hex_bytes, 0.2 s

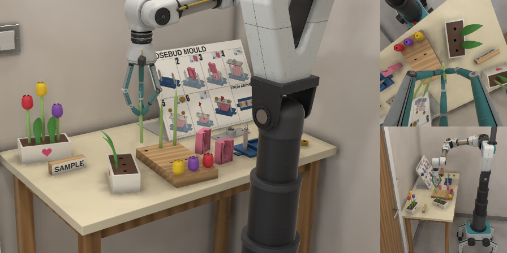R -118 609 1711, 0 100 0, -90 0 43, 4, tips 0 -7 198, 8 5 199, -8 5 199. Camera 785, 1 36 93, 100 -4 0

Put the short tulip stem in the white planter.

A2D7927E78007FD78BFE5800800800800800800800800800
